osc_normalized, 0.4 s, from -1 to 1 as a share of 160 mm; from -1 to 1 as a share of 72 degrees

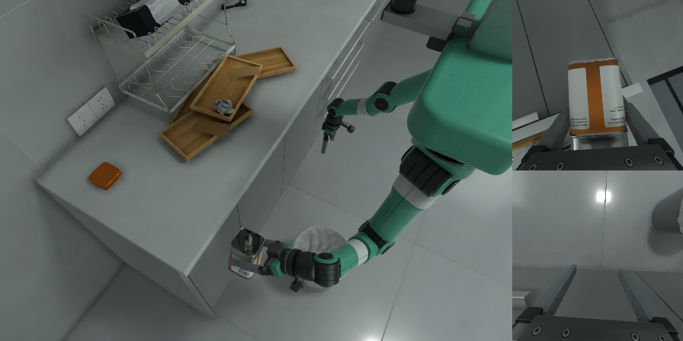R 357 -245 435, 0 0 -100, 0 100 0, 80. L 309 489 790, 90 18 -40, -7 96 28, 73. Base. Camera 77 720 1672, 33 -45 -83, -83 -55 -3

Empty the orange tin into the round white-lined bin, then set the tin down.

[0.000, 0.000, 0.000, 0.000, 0.000, 0.000, -1.00, 0.296, 0.080, 0.379, -0.161, 0.005, -0.091, -0.59, 0.000, 0.000, 0.000]
